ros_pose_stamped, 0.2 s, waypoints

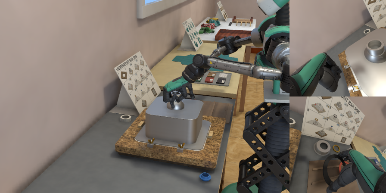R 468 -75 867, 1 -1 -100, 82 -57 1, 96, tips 15 -14 122, 21 108 123, 4 107 125, -12 102 121, -28 101 104. L 421 415 1003, 1 0 -100, -100 -9 -1, 0, tips 22 -44 81, 17 -48 125, 6 -43 75, -10 -40 66, -22 -38 60. Base. Camera 144 1618 1513, 29 -89 -36, -95 -31 0
right_pose: {position: {x: 0.4678, y: -0.0752, z: 0.8666}, orientation: {x: 0.887, y: 0.462, z: 0.004, w: 0.006}}
right_gripper: {position: 0.0960}
right_thumb: {thumb_x: 0.0154, thumb_y: -0.0138, thumb_z: 0.1225}
right_index: {index_x: 0.0212, index_y: 0.1080, index_z: 0.1233}
right_middle: {middle_x: 0.0041, middle_y: 0.1070, middle_z: 0.1252}
right_ring: {ring_x: -0.0124, ring_y: 0.1021, ring_z: 0.1211}
right_little: {little_x: -0.0279, little_y: 0.1013, little_z: 0.1040}
left_pose: {position: {x: 0.4208, y: 0.4146, z: 1.0026}, orientation: {x: -0.738, y: 0.675, z: -0.003, w: 0.001}}
left_gripper: {position: 0.0000}
left_thumb: {thumb_x: 0.0215, thumb_y: -0.0437, thumb_z: 0.0805}
left_index: {index_x: 0.0173, index_y: -0.0478, index_z: 0.1245}
left_middle: {middle_x: 0.0058, middle_y: -0.0433, middle_z: 0.0745}
left_ring: {ring_x: -0.0100, ring_y: -0.0405, ring_z: 0.0663}
left_little: {little_x: -0.0222, little_y: -0.0384, little_z: 0.0597}
base: {forward: 0.0000, left: 0.0000, turn_left: 0.000}

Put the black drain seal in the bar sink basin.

right_pose: {position: {x: 0.4679, y: -0.0751, z: 0.9203}, orientation: {x: 0.887, y: 0.463, z: 0.002, w: 0.006}}
right_thumb: {thumb_x: 0.0153, thumb_y: -0.0125, thumb_z: 0.1235}
right_index: {index_x: 0.0204, index_y: 0.1061, index_z: 0.1240}
right_middle: {middle_x: 0.0041, middle_y: 0.1072, middle_z: 0.1251}
right_ring: {ring_x: -0.0124, ring_y: 0.1019, ring_z: 0.1211}
right_little: {little_x: -0.0279, little_y: 0.1013, little_z: 0.1042}
left_pose: {position: {x: 0.4209, y: 0.4146, z: 1.0030}, orientation: {x: -0.738, y: 0.675, z: -0.003, w: 0.001}}
left_thumb: {thumb_x: 0.0215, thumb_y: -0.0437, thumb_z: 0.0806}
left_index: {index_x: 0.0173, index_y: -0.0480, index_z: 0.1246}
left_middle: {middle_x: 0.0058, middle_y: -0.0433, middle_z: 0.0744}
left_ring: {ring_x: -0.0104, ring_y: -0.0402, ring_z: 0.0663}
left_little: {little_x: -0.0227, little_y: -0.0383, little_z: 0.0605}
base: {forward: 0.0001, left: 0.0000, turn_left: 0.000}
